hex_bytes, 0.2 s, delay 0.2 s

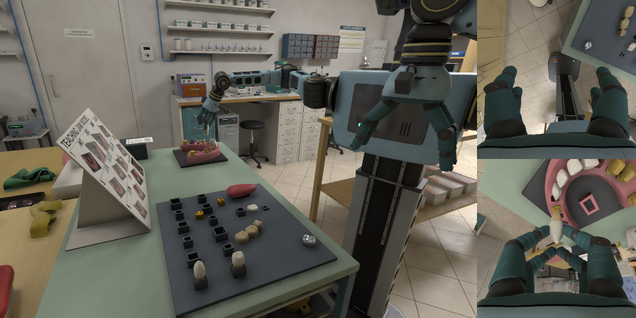R -162 279 1132, -42 90 12, -31 -1 -95, 14, tips 19 -15 131, 19 16 131, -19 7 128, -19 -7 128. L 275 138 393, 0 100 0, -69 0 72, 112, tips 19 66 131, 19 -66 131, -19 -66 131, -19 66 131. Base. Camera 418, 0 37 93, 100 0 0

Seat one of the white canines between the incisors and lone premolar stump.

800800800800800800FFD800800800800800800800800800800800800800800800800800800000800800800800800800800800800800800800800800800
